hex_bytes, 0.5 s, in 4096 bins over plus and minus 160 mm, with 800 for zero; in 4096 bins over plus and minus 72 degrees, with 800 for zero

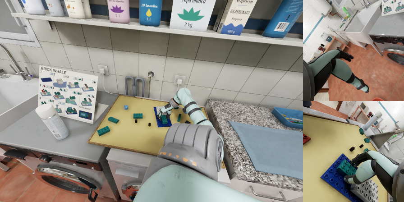R 121 543 517, 1 100 -3, -99 1 -11, 32, tips 13 15 105, 20 59 105, 5 60 105. L -524 336 -16, 0 100 0, 91 0 -41, 81, tips 13 10 103, 18 -89 104, 3 -90 105. Base. Head -66 36. Camera 1431, 4 61 79, 100 -7 0

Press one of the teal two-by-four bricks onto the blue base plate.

82868271485D7D18047FF7FE7F680180083880080082A8017FE8057FB800800800000800800800800800800800800800800800800800800
